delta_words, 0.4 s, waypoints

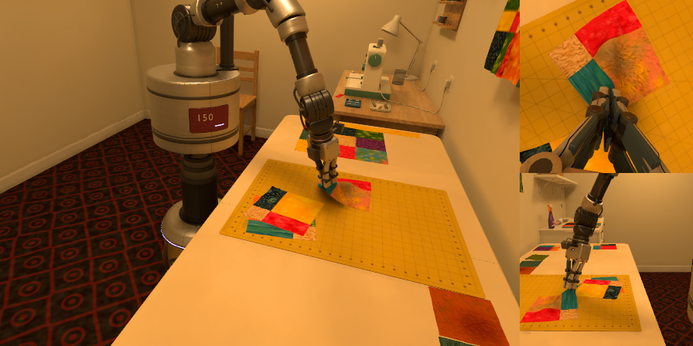R 237 494 873, 29 94 17, 51 0 -86, 2. Camera 1305, 2 48 87, 100 -5 0

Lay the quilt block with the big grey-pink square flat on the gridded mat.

R left 121 up 7 near 98 ccw 5 open 3
